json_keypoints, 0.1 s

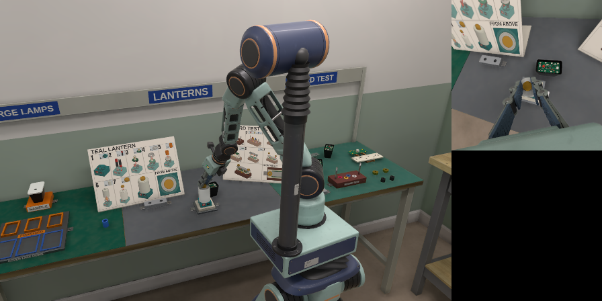R 503 178 133, 53 19 -83, 35 -94 0, 23. Base. Camera -757 617 907, 83 -36 -42, -41 -91 -2
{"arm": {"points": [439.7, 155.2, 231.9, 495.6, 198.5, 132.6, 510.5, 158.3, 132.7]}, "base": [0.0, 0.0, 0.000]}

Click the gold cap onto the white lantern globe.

{"arm": {"points": [439.6, 155.1, 229.8, 499.4, 188.1, 130.6, 506.6, 168.7, 130.7]}, "base": [0.0, 0.2, 0.000]}
